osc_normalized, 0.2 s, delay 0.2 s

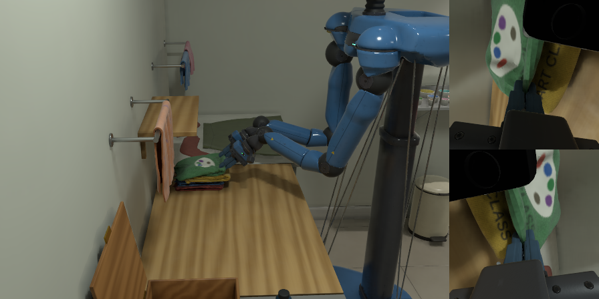R 563 -230 96, 77 6 -63, 64 0 77, 7. L 562 -112 97, 77 -5 -64, -64 0 -77, 6. Base. Camera 594 1654 901, -2 -92 -38, -100 3 -1

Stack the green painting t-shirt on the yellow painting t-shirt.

[-0.015, 0.003, -0.002, 0.000, 0.000, 0.000, 0.90, -0.014, 0.003, -0.008, 0.000, 0.000, 0.000, 0.91, 0.000, 0.000, 0.000]
